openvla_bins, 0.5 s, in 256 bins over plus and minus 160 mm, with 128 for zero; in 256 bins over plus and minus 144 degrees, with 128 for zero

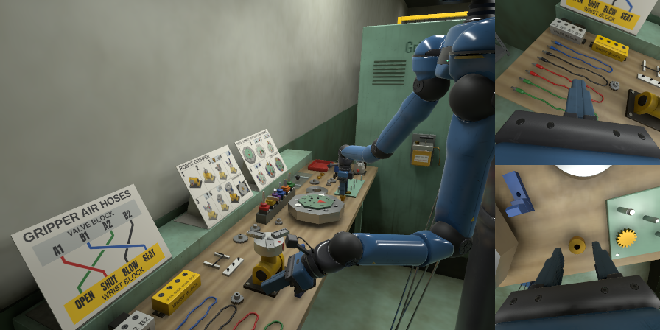R 530 144 1840, 3 96 29, 50 -26 82, 50. L 52 310 846, -79 52 33, 21 -29 94, 0. Base. Camera 1542, -3 -96 -29

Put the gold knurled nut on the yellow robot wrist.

128 146 133 128 128 128 134 128 128 128 128 128 128 0 128 128 128
